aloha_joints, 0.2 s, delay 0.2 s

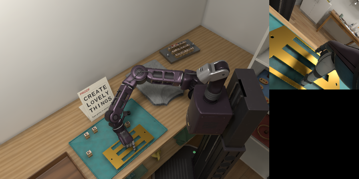R joints 94 11 -115 78 140 -63 -87, 428 63 42, -4 -3 -100, -70 72 0, 58, tips 13 -8 104, 13 87 104, 5 37 62, -9 34 55, -18 33 50. Torso joints 593. Base. Camera 384 696 1246, 1 -65 -76, -100 -3 1
[1.641, 0.200, -1.999, 1.367, 2.443, -1.094, -1.514, 0.72, 0.013, -0.008, 0.104, 0.013, 0.087, 0.104, 0.005, 0.037, 0.062, -0.009, 0.034, 0.055, -0.018, 0.033, 0.050, 0.593, 0.000, 0.000, 0.000]

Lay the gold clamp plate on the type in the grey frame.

[1.644, 0.205, -1.999, 1.376, 2.442, -1.090, -1.511, 0.72, 0.012, -0.009, 0.104, 0.012, 0.087, 0.104, 0.005, 0.037, 0.062, -0.009, 0.034, 0.056, -0.018, 0.033, 0.049, 0.594, 0.000, 0.000, 0.000]
